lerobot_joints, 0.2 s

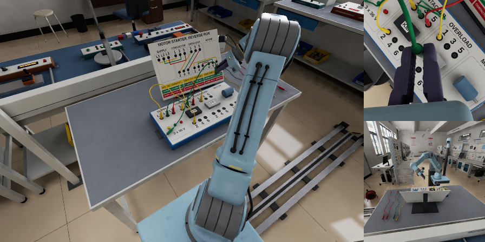R joints 54 40 3 77 10 102 26, 499 -348 1053, 37 62 -69, 86 -51 0, 10. Torso joints 497. Base. Head -32 49. Camera 6 143 1481, 56 -34 -76, -52 -85 0
{"j1.pos": 53.5, "j2.pos": 39.6, "j3.pos": 2.9, "j4.pos": 77.2, "j5.pos": 9.6, "j6.pos": 102.1, "j7.pos": 26.0, "grip.pos": 15, "t1.pos": 496.6, "forward.pos": 0.0, "left.pos": 0.0, "turn_left.pos": 0.0, "pan.pos": -31.7, "tilt.pos": 49.2}

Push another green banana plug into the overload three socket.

{"j1.pos": 51.9, "j2.pos": 42.5, "j3.pos": 0.4, "j4.pos": 81.6, "j5.pos": 25.5, "j6.pos": 89.4, "j7.pos": 31.2, "grip.pos": 0, "t1.pos": 496.6, "forward.pos": 0.0, "left.pos": 0.0, "turn_left.pos": 0.0, "pan.pos": -31.7, "tilt.pos": 49.2}
